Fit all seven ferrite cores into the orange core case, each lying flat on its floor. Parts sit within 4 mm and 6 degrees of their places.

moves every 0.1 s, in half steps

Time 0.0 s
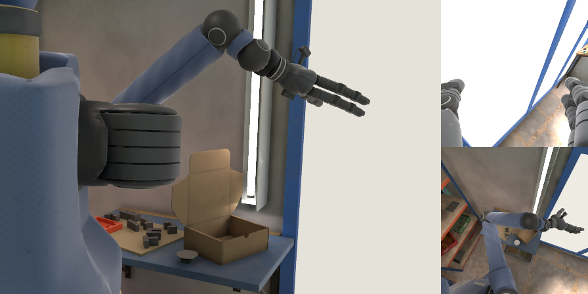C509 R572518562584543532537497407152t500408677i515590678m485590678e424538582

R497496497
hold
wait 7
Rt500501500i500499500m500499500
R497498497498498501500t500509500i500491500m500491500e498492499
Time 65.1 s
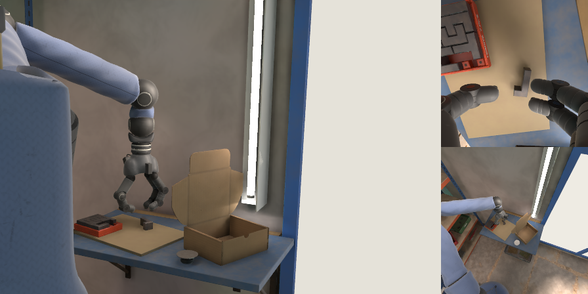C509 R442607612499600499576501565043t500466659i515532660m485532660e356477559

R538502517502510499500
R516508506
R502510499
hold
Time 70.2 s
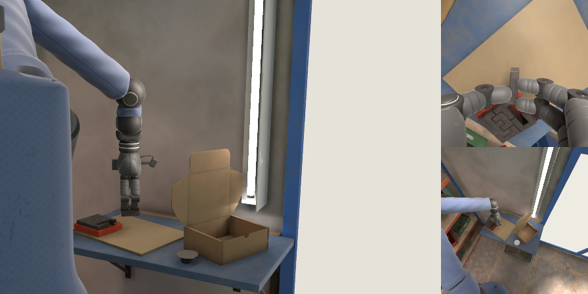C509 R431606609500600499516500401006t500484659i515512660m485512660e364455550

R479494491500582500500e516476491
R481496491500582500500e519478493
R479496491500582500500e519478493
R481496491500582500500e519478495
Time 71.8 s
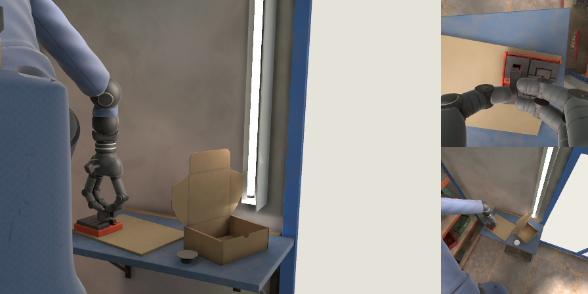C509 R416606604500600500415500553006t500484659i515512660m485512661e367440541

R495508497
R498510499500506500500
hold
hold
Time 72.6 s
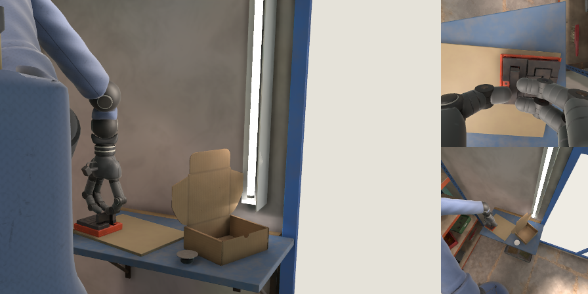C509 R415608603500600500418500557006t500484659i515512660m485512661e368441542

R499500498
R499500498
R501504498
R501506498
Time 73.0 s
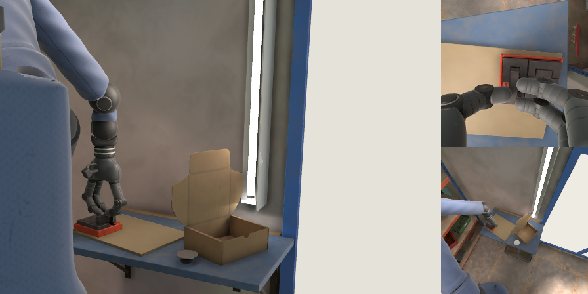C509 R416609603500600500417500556006t500484659i515512660m485512660e367442542

R499502498
hold
hold
hold
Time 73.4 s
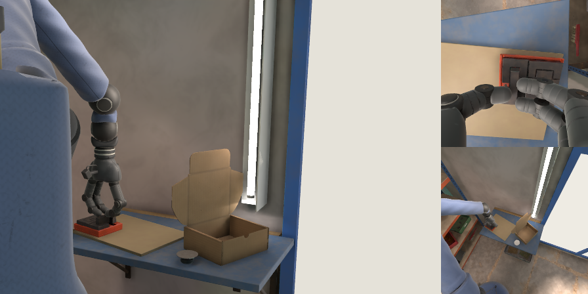C509 R416610603500600500417500556006t500484659i515512660m485512660e367442543

R501504498
R499514498
R499516498e493526519
R499512498e483528515
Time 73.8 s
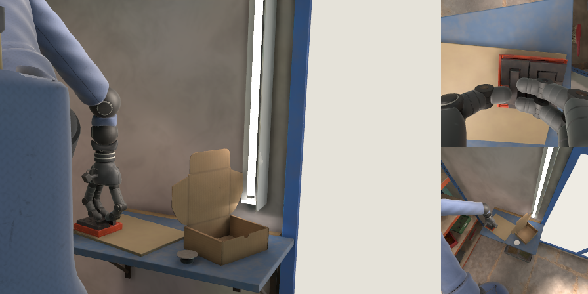C509 R416613604500600500417500556006t500484659i515512660m485512660e367445544

hold
R499498496
hold
hold
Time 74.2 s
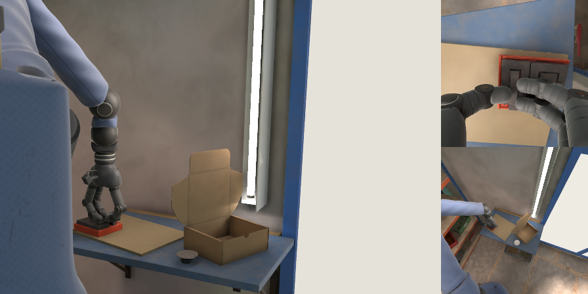C509 R416613603500600500417500556006t500484659i515512660m485512660e365446545

Rt500506497i500496498m500495497
Rt500502499i500499499m500498499
R499496498t500499500i500501500m500501500
Rt500498500i500502500m500503500
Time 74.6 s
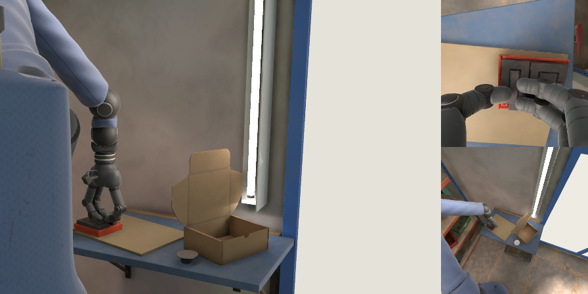C509 R416614603500600500417500556006t500484659i515513660m485512660e365446545

Rt500496500i500504500m500504500
Rt500490500i500511500m500511500
Rt500484500i500518500m500518500
Rm500515500
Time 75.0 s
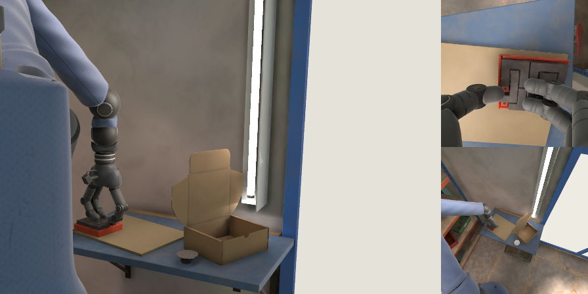C509 R416613603500600500417500556033t500471659i515526660m485526660e365446545

hold
hold
hold
hold
hold
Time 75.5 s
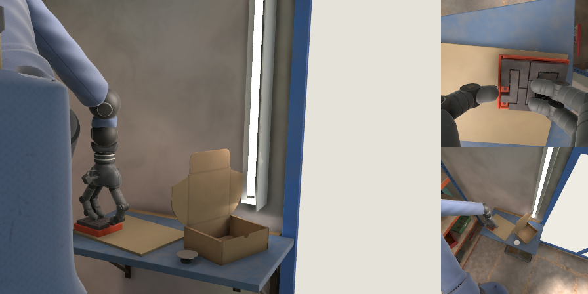C509 R416613603500600500417500556043t500466659i515532660m485532660e365446545

R499490498
R499482498
R499462498
R499444498
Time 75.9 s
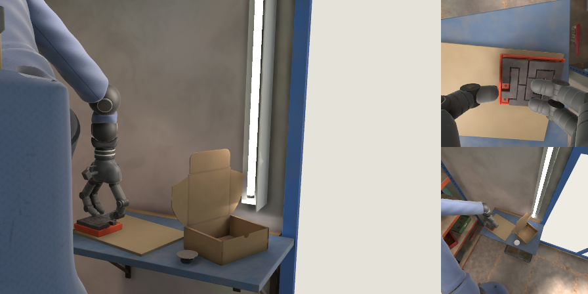C509 R416609604500600500417500556043t500466659i515532660m485532660e365444543

R500426500
R499422502
R499420511
R498422517
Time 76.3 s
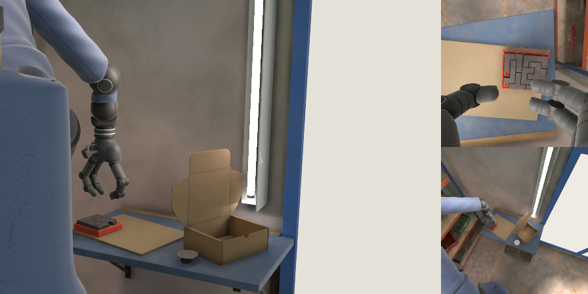C509 R416593605500600501417500556043t500466659i515532660m485532660e365435535

R499426519
R498434515e517472481
R499452511
R501472504
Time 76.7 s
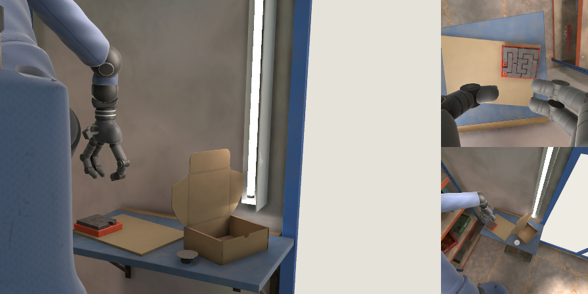C509 R415582608500600501417500556043t500466659i515532660m485532660e368429529

R500488500
R499494498
hold
hold
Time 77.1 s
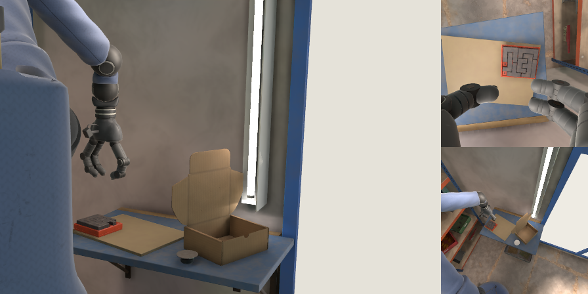C509 R415581609500600500417500556043t500466659i515532660m485532660e368428529

hold
hold
hold
hold
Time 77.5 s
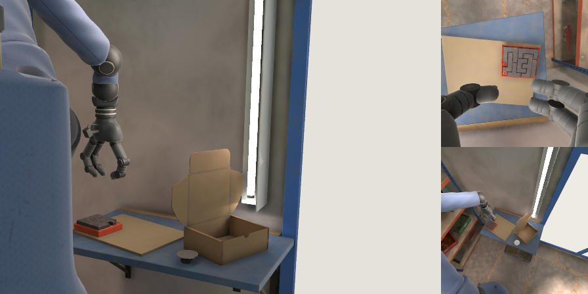C509 R415581609500600500417500556043t500466659i515532660m485532660e368428529

hold
hold
hold
hold
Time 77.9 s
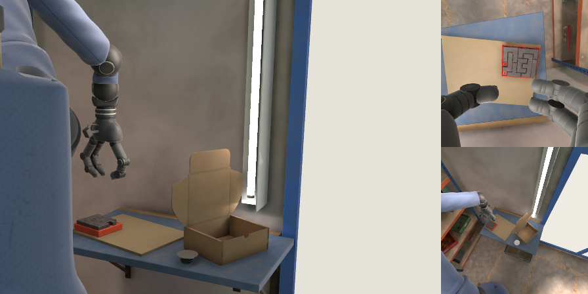C509 R415581609500600500417500556043t500466659i515532660m485532660e368428529

done
